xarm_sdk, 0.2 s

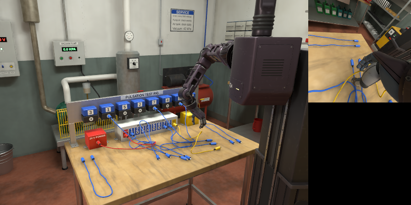R 139 -427 930, 6 -24 -97, -90 41 -16, 29, tips 13 19 104, 17 60 105, 4 60 105, -10 60 102, -23 61 92. Base. Camera 436 759 1414, -4 -96 -28, -100 4 0
arm.set_servo_cartesian([138.8, -427.1, 930.1, -170.8, -11.0, -116.5])
arm.set_gripper_position(303)
arm.move_thumb(12.9, 18.5, 104.4)
arm.move_index(17.4, 59.9, 105.2)
arm.move_middle(3.5, 59.9, 105.4)
arm.move_ring(-10.1, 60.5, 102.3)
arm.move_little(-22.7, 61.4, 91.8)
base.move(0.0, 0.0, 0.0)

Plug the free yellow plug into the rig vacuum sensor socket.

arm.set_servo_cartesian([114.6, -388.3, 916.8, -180.4, -9.7, -127.2])
arm.set_gripper_position(302)
arm.move_thumb(12.9, 18.4, 104.4)
